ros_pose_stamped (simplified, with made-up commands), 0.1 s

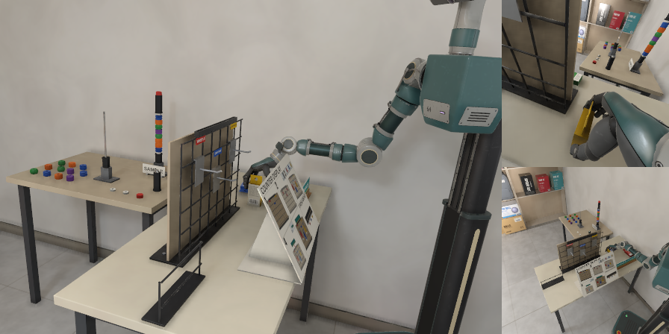R 582 -364 81, 17 38 -91, 90 -44 -1, 68, tips 15 5 124, 21 89 125, 4 88 126, -12 89 122, -27 89 109. Base. Camera 838 1109 623, -15 -95 -29, -99 13 7
pose: {position: {x: 0.5821, y: -0.3643, z: 0.0813}, orientation: {x: -0.828, y: -0.517, z: -0.179, w: 0.121}}
gripper: {position: 0.0681}
thumb: {thumb_x: 0.0154, thumb_y: 0.0053, thumb_z: 0.1243}
index: {index_x: 0.0214, index_y: 0.0885, index_z: 0.1255}
middle: {middle_x: 0.0039, middle_y: 0.0884, middle_z: 0.1257}
ring: {ring_x: -0.0124, ring_y: 0.0888, ring_z: 0.1219}
little: {little_x: -0.0273, little_y: 0.0886, little_z: 0.1094}
base: {forward: 0.0000, left: 0.0000, turn_left: 0.000}

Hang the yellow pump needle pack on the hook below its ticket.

pose: {position: {x: 0.5817, y: -0.3647, z: 0.0810}, orientation: {x: -0.829, y: -0.517, z: -0.180, w: 0.118}}
thumb: {thumb_x: 0.0154, thumb_y: 0.0057, thumb_z: 0.1243}
index: {index_x: 0.0214, index_y: 0.0887, index_z: 0.1254}
middle: {middle_x: 0.0040, middle_y: 0.0886, middle_z: 0.1257}
little: {little_x: -0.0279, little_y: 0.0909, little_z: 0.1085}
base: {forward: 0.0000, left: -0.0001, turn_left: 0.000}
